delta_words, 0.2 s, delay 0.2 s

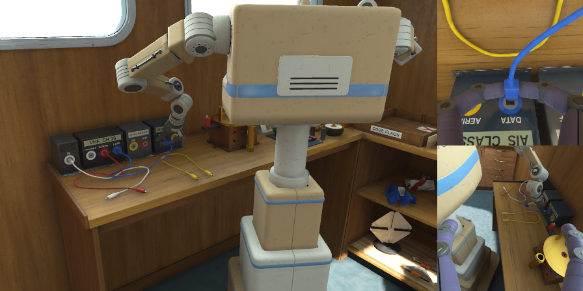R 313 111 1329, -82 44 -36, -44 -11 89, 126, tips 0 -74 146, 0 74 147. L -209 511 1377, -32 85 43, -80 0 -60, 11, tips 0 16 129, 0 -12 130. Base. Camera 562, 1 35 94, 100 -2 0

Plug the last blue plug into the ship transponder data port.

R right 0 L left 5 down 1 away 10 close 11t500492496i500514491
